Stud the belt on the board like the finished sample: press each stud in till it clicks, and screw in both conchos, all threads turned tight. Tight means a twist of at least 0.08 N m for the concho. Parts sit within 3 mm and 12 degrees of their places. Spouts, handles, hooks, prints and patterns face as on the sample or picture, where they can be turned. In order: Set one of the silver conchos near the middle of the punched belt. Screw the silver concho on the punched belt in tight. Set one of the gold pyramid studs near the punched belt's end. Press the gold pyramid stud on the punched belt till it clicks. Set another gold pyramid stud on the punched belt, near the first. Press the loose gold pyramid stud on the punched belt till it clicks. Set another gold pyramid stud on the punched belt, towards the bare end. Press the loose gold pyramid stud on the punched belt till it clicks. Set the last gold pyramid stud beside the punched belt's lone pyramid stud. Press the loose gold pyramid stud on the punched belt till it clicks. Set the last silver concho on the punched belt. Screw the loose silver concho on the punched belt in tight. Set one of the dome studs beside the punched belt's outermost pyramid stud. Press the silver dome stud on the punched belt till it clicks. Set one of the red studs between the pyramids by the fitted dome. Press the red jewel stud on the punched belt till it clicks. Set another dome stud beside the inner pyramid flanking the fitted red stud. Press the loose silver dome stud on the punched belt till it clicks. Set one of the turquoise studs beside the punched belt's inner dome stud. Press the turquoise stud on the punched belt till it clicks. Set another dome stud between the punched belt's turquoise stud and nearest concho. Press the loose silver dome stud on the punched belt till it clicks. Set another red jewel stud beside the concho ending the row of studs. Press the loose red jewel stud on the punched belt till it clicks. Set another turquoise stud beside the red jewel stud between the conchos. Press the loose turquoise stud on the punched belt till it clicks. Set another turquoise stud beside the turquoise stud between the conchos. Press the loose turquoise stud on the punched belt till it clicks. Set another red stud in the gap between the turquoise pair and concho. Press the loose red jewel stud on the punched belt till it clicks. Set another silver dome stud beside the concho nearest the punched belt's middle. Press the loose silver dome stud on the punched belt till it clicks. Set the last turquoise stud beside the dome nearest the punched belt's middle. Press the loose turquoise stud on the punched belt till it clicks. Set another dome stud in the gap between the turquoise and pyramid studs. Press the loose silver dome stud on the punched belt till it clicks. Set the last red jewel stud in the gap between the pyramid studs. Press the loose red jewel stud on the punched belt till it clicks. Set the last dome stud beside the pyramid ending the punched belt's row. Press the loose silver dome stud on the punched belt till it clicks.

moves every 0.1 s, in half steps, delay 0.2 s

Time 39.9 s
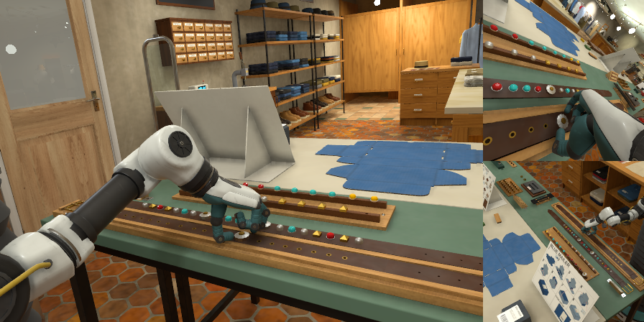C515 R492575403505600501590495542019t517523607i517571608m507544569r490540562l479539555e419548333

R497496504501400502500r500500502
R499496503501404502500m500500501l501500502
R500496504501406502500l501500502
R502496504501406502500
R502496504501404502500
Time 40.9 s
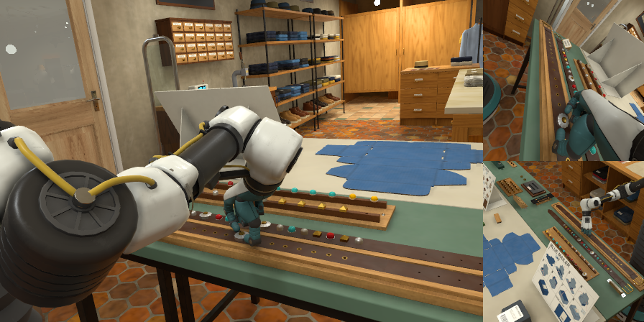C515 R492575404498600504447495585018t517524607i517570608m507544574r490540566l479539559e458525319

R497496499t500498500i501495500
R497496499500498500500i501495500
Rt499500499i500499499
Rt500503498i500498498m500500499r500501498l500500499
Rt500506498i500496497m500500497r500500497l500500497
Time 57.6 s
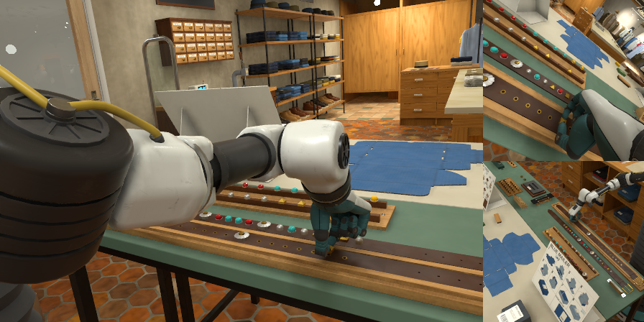C515 R527574383493600500556504583002t518534606i518558608m506544563r490542556l478542551e464509304

R496500502
hold
hold
Rt500502499i500497499
Rt500499500i500499500
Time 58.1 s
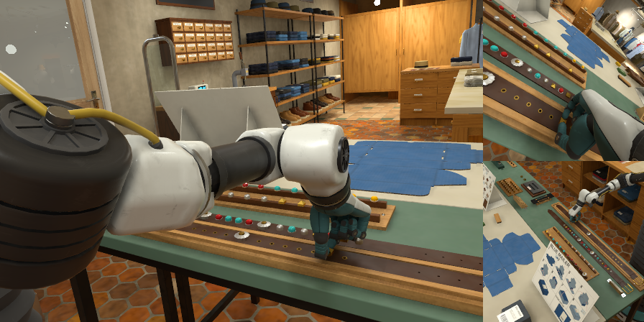C515 R527575383493600500556504583002t518534606i519558608m506544563r490542556l478542551e463510305

Rt500498500i500502500
R497498499t500495502i500505500
Rt500496500i499507500m500499503r500499502l500499501
Rm500500506r500497503l501498505
Rm500500506r500499506l500499503
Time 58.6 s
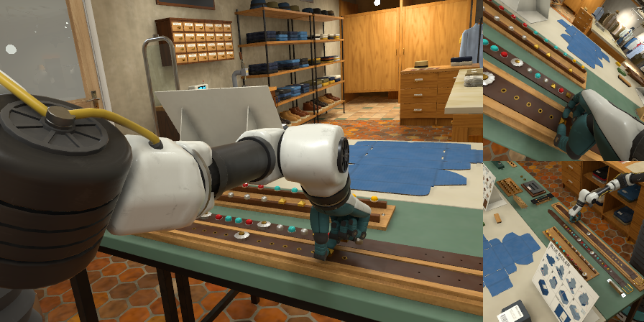C515 R527575383493600500556504583008t518530607i518561608m506544563r490542556l478542551e463510305

Rm500500506r500499504l501499505
R498490501t499501500i500500499m500500505r500500503l501499504
R498482501m500500504r500500502
R507474497500498496500r500500502l500500502
R523470487498492487500r500500502l500500502
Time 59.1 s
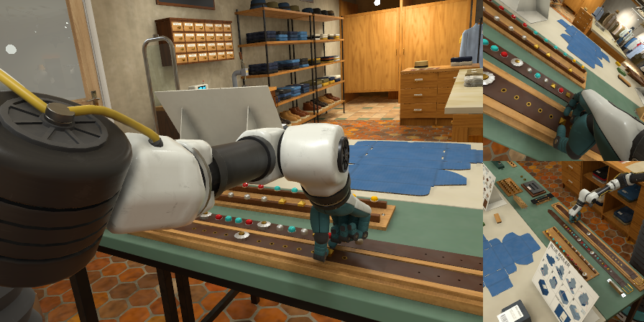C515 R527574382493600500556504583010t518529606i518565608m506543572r490540563l479539558e464510304

R527474483499490485500r500500502
R517486490
R505494496
hold
hold
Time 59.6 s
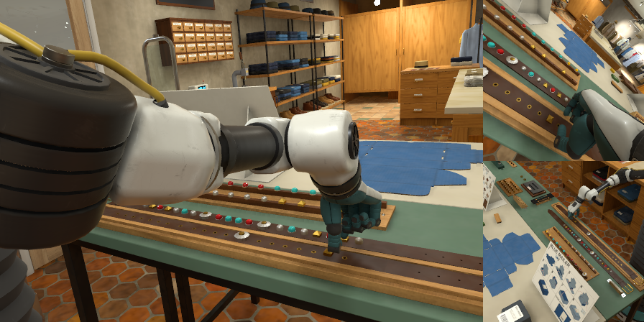C515 R532570380500600500552500585009t517530606i518565608m506543574r490540565l479539560e467502302

R486502507500506500500t500505500i500495500
R477506513500512500500
R472508516500514500500i500495500
R477504513500514500500i500495500
R486502507t500501500i500495500
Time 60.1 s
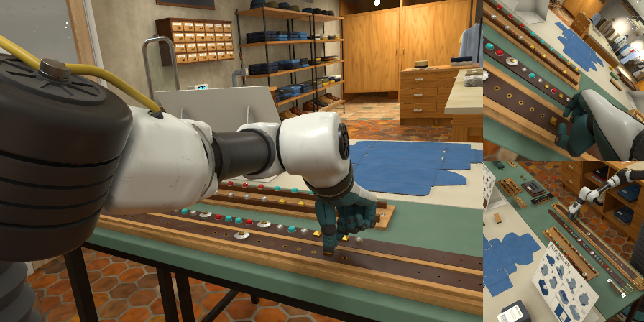C515 R530571381500600500556500583003t517534607i518561608m506543574r490540566l479539560e466504301

R494502505t500501500i500495500
Rt500502500i500495500
Rt500503500i500495500
R498500501t500503500
R498504501t500503500i500498499
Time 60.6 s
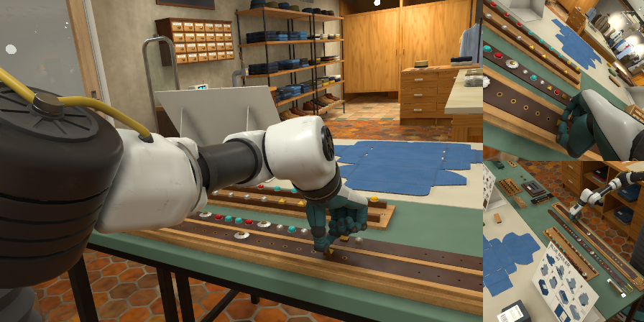C515 R528572383500600500560500580000t517536607i519554608m506543574r490540566l479539560e463508302

R497510499t500504500
R497514499t500505500
R497520499t501501499i501497499
R497528499t501502498i501495497m500500499r500500499l500500498
R496536497m500500498r500501498
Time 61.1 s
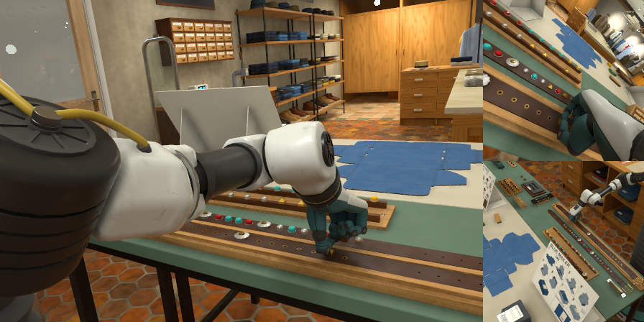C515 R528574383500600500560500580000t517542606i519553608m506544574r490540566l479539560e462510302

R496540495l500500498
R493540494m500500498
Rr500500499l500500499
hold
hold
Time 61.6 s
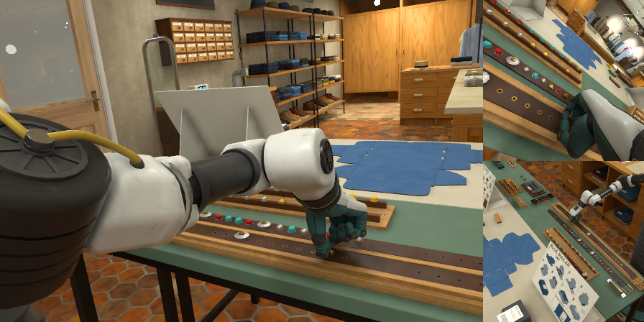C515 R528575383502600501560498580000t517540601i519552605m506544571r490541564l479539558e461514304

R495506494t500502504i500497502
R496480497t500498505i499503503m500500501r500500501l501500501
R505468515t500491505i498509502m500500502r500500502l500500502
R514462540500496500500t500490502i498512500l500500502
R526468565500494500500i499509500m500500502r500500502
R536476580499494498500
